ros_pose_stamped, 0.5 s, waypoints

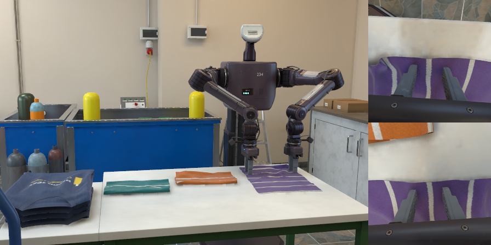R 425 -111 819, 1 0 -100, -100 1 -1, 40. L 430 116 819, 1 0 -100, 100 -2 1, 40. Base. Camera 2186 -712 1349, -97 16 -16, 16 99 0
right_pose: {position: {x: 0.4255, y: -0.1110, z: 0.8189}, orientation: {x: -0.702, y: 0.712, z: -0.003, w: 0.001}}
right_gripper: {position: 0.0399}
left_pose: {position: {x: 0.4301, y: 0.1156, z: 0.8192}, orientation: {x: 0.713, y: 0.701, z: 0.004, w: 0.003}}
left_gripper: {position: 0.0401}
base: {forward: 0.0000, left: 0.0000, turn_left: 0.000}

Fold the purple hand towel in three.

right_pose: {position: {x: 0.4252, y: -0.1112, z: 0.8102}, orientation: {x: -0.702, y: 0.712, z: -0.003, w: 0.002}}
left_pose: {position: {x: 0.4296, y: 0.1152, z: 0.8103}, orientation: {x: 0.713, y: 0.701, z: 0.004, w: 0.003}}
base: {forward: 0.0000, left: -0.0002, turn_left: 0.000}
